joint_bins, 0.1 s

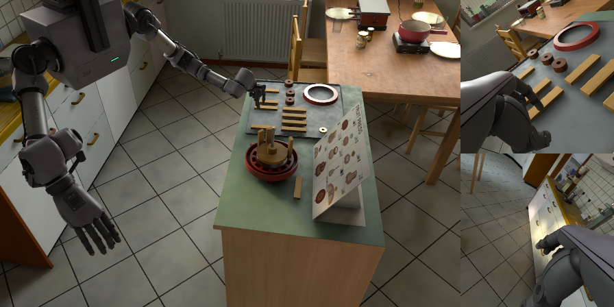R joints 41 28 99 29 -102 4, 592 -425 1182, 0 0 -100, 100 0 0, 96, tips 15 -12 123, 26 105 124, 5 106 125, -16 106 122, -40 102 103. L joints -6 38 91 1 -90 111, 363 608 884, 13 2 -99, 28 -96 2, 20, tips 15 -22 124, 23 -70 126, 5 -44 74, -11 -40 66, -27 -38 59. Torso joints 784. Base. Camera 1206 -638 1929, -47 57 -67, 78 62 -3

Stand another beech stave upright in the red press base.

128 128 128 128 128 128 255 128 128 128 128 128 128 128 128 128 128 128 128 128 128 128 121 135 121 137 133 148 54 128 128 128 128 128 128 128 128 128 128 128 128 128 128 128 128 128 128 128
